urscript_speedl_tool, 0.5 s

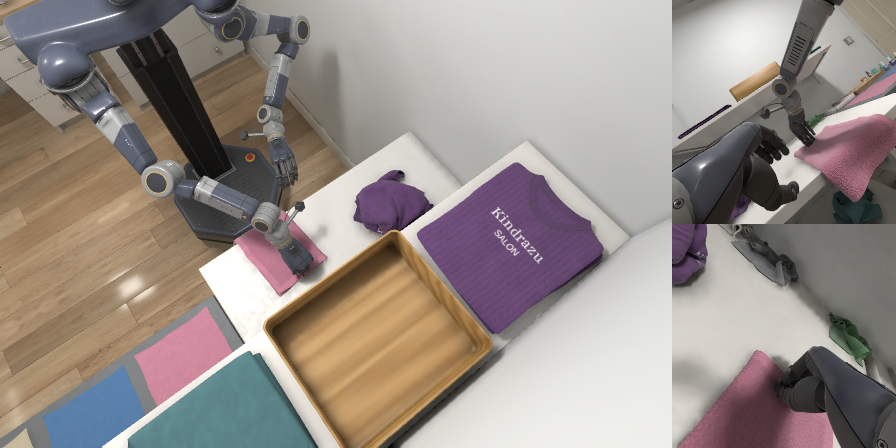R -108 1266 375, 0 100 0, 72 0 -70, 0, tips 14 48 123, 21 52 126, 4 46 125, -13 47 122, -28 49 110. L -179 1217 637, 21 68 -70, -18 74 65, 40, tips 14 -19 124, 21 -74 125, 4 -75 125, -13 -75 122, -28 -77 109. Base. Camera 1286, 0 93 37, 100 0 0

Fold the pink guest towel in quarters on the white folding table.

speedl(in_tool([-0.004, 0.027, -0.001, 0.00, 0.00, 0.08]), a=5) # right
rq_move(255) # right
set_thumb([0.000, 0.000, 0.000]) # right
set_index([0.000, 0.000, 0.000]) # right
set_middle([0.000, 0.000, 0.000]) # right
set_ring([0.000, 0.000, 0.000]) # right
set_little([0.000, 0.000, 0.000]) # right
speedl(in_tool([0.000, 0.000, 0.000, 0.00, 0.00, 0.00]), a=5) # left
rq_move(149) # left
set_thumb([0.000, 0.000, 0.000]) # left
set_index([0.000, 0.000, 0.000]) # left
set_middle([0.000, 0.000, 0.000]) # left
set_ring([0.000, 0.000, 0.000]) # left
set_little([0.000, 0.000, 0.000]) # left
set_base([0.000, 0.000, 0.000])
